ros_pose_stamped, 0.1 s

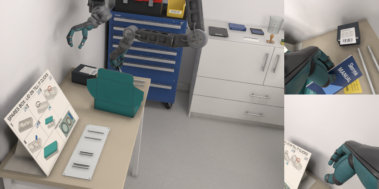R 409 -157 329, 53 14 -84, 59 -77 25, 26, tips 15 27 125, 21 67 125, 4 67 125, -13 68 121. L 199 -19 165, -23 16 -96, -63 73 28, 0, tips 16 -42 122, 23 -57 125, 5 -56 124, -10 -43 56. Base. Camera 1651 838 1017, -77 -37 -52, -48 87 9
right_pose: {position: {x: 0.4088, y: -0.1567, z: 0.3286}, orientation: {x: 0.896, y: 0.339, z: 0.284, w: 0.031}}
right_gripper: {position: 0.0257}
right_thumb: {thumb_x: 0.0153, thumb_y: 0.0266, thumb_z: 0.1247}
right_index: {index_x: 0.0208, index_y: 0.0672, index_z: 0.1255}
right_middle: {middle_x: 0.0037, middle_y: 0.0674, middle_z: 0.1254}
right_ring: {ring_x: -0.0125, ring_y: 0.0677, ring_z: 0.1215}
left_pose: {position: {x: 0.1989, y: -0.0186, z: 0.1655}, orientation: {x: 0.351, y: -0.925, z: -0.118, w: 0.082}}
left_gripper: {position: 0.0000}
left_thumb: {thumb_x: 0.0158, thumb_y: -0.0420, thumb_z: 0.1218}
left_index: {index_x: 0.0234, index_y: -0.0570, index_z: 0.1247}
left_middle: {middle_x: 0.0054, middle_y: -0.0559, middle_z: 0.1235}
left_ring: {ring_x: -0.0100, ring_y: -0.0431, ring_z: 0.0559}
base: {forward: 0.0000, left: 0.0000, turn_left: 0.000}

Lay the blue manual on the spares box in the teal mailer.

right_pose: {position: {x: 0.4088, y: -0.1566, z: 0.3284}, orientation: {x: 0.896, y: 0.339, z: 0.283, w: 0.032}}
right_gripper: {position: 0.0259}
right_thumb: {thumb_x: 0.0152, thumb_y: 0.0267, thumb_z: 0.1247}
right_index: {index_x: 0.0211, index_y: 0.0670, index_z: 0.1255}
right_middle: {middle_x: 0.0042, middle_y: 0.0674, middle_z: 0.1255}
right_ring: {ring_x: -0.0125, ring_y: 0.0673, ring_z: 0.1215}
left_pose: {position: {x: 0.2070, y: -0.0106, z: 0.1714}, orientation: {x: 0.280, y: -0.951, z: -0.119, w: 0.055}}
left_thumb: {thumb_x: 0.0160, thumb_y: -0.0520, thumb_z: 0.1177}
left_index: {index_x: 0.0226, index_y: -0.0525, index_z: 0.1232}
left_middle: {middle_x: 0.0053, middle_y: -0.0513, middle_z: 0.1215}
left_ring: {ring_x: -0.0100, ring_y: -0.0432, ring_z: 0.0559}
